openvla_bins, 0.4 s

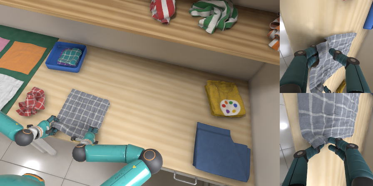R -250 221 1057, 0 -14 99, 19 -97 -13, 9, tips 0 -14 146, 12 12 146, -12 12 146. L -460 169 1078, 18 -11 98, 20 -97 -15, 12, tips 0 15 146, 12 -14 147, -12 -14 147. Base. Camera 1842, 6 -53 -84

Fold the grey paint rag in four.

130 135 124 115 125 128 49 128 129 128 128 129 129 128 128 129 122 134 123 115 125 129 48 128 128 128 128 129 128 128 128 128 128 128 128
